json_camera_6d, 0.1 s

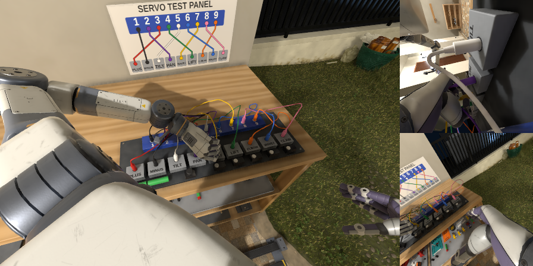R 351 176 398, -76 6 64, 51 -55 66, 96, tips 15 -12 123, 21 106 124, 4 106 125, -13 107 122, -28 104 102. L 62 53 581, 78 12 61, -34 -74 58, 0, tips 16 -36 105, 18 -57 108, 7 -45 63, -10 -43 56, -22 -41 51. Base. Head 40 50. Camera 524, 0 -64 -77
{"right": {"position": [0.351, 0.176, 0.398], "rotation": [-0.394, -0.831, -0.393, 0.511, -0.553, 0.658], "gripper": 0.096, "thumb": [0.015, -0.012, 0.123], "index": [0.021, 0.106, 0.124], "middle": [0.004, 0.106, 0.125], "ring": [-0.013, 0.107, 0.122], "little": [-0.028, 0.104, 0.102]}, "left": {"position": [0.062, 0.053, 0.581], "rotation": [-0.520, 0.664, 0.538, -0.339, -0.738, 0.583], "gripper": 0.000, "thumb": [0.016, -0.036, 0.105], "index": [0.018, -0.057, 0.108], "middle": [0.007, -0.045, 0.063], "ring": [-0.010, -0.043, 0.056], "little": [-0.022, -0.041, 0.051]}, "base": [0.000, 0.000, 0.000], "head": [0.696, 0.874]}

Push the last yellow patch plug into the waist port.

{"right": {"position": [0.351, 0.175, 0.399], "rotation": [-0.394, -0.832, -0.391, 0.511, -0.552, 0.659], "gripper": 0.096, "thumb": [0.015, -0.012, 0.123], "index": [0.021, 0.106, 0.124], "middle": [0.004, 0.106, 0.125], "ring": [-0.013, 0.107, 0.122], "little": [-0.028, 0.104, 0.102]}, "left": {"position": [0.062, 0.056, 0.586], "rotation": [-0.521, 0.662, 0.539, -0.339, -0.740, 0.581], "gripper": 0.000, "thumb": [0.020, -0.053, 0.096], "index": [0.022, -0.039, 0.096], "middle": [0.007, -0.045, 0.062], "ring": [-0.010, -0.042, 0.056], "little": [-0.021, -0.041, 0.052]}, "base": [0.000, 0.000, 0.000], "head": [0.694, 0.873]}
